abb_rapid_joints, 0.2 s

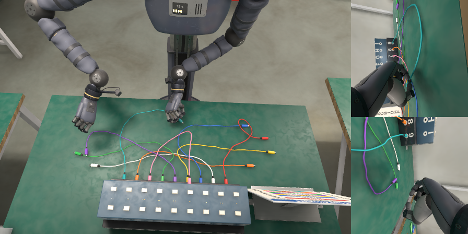R joints -7 69 -48 118 -24 -65 54, 367 -431 910, 16 -67 -72, 97 24 -1, 10, tips 17 29 106, 18 65 108, 7 43 74, -10 40 66, -21 39 60. L joints -20 4 -55 93 -68 -55 20, 290 -8 823, 48 49 -73, -71 71 0, 1, tips 16 -35 106, 19 -59 107, 7 -44 63, -10 -42 57, -22 -41 51. Torso joints 868. Base. Camera 791 -37 1760, -49 1 -87, -2 100 2
T_ROB_R: MoveAbsJ [-6.9,69.1,-48.1,117.6,-23.9,-65.3,53.8], vmax, fine, tool0;
T_ROB_R: g_MoveTo 9.7;
T_ROB_R: Set_thumb [17.2,29.2,106.3];
T_ROB_R: Set_index [17.7,64.6,108.1];
T_ROB_R: Set_middle [6.7,43.2,74.2];
T_ROB_R: Set_ring [-9.9,40.3,65.9];
T_ROB_R: Set_little [-21.0,38.9,59.5];
T_ROB_L: MoveAbsJ [-19.7,4.2,-55.3,93.5,-67.9,-54.8,19.6], vmax, fine, tool0;
T_ROB_L: g_MoveTo 1.2;
T_ROB_L: Set_thumb [16.4,-35.4,106.2];
T_ROB_L: Set_index [18.9,-58.8,107.2];
T_ROB_L: Set_middle [6.7,-44.4,63.4];
T_ROB_L: Set_ring [-9.8,-41.9,56.7];
T_ROB_L: Set_little [-21.8,-41.4,51.0];
Set_torso [868.2];
Set_base [0.0,0.0,0.0];

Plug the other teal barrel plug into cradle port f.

T_ROB_R: MoveAbsJ [-6.8,69.0,-48.1,117.5,-23.8,-65.3,53.7], vmax, fine, tool0;
T_ROB_R: Set_thumb [17.1,29.0,107.1];
T_ROB_R: Set_middle [6.6,43.3,74.3];
T_ROB_R: Set_ring [-9.9,40.0,65.1];
T_ROB_R: Set_little [-20.8,39.2,59.6];
T_ROB_L: MoveAbsJ [-17.7,6.1,-55.2,101.0,-59.4,-53.7,7.5], vmax, fine, tool0;
T_ROB_L: g_MoveTo 0.0;
T_ROB_L: Set_thumb [18.9,-45.4,99.7];
T_ROB_L: Set_index [20.3,-48.3,101.2];
T_ROB_L: Set_middle [6.7,-45.0,62.1];
T_ROB_L: Set_ring [-10.3,-42.6,54.8];
T_ROB_L: Set_little [-21.5,-41.7,50.6];
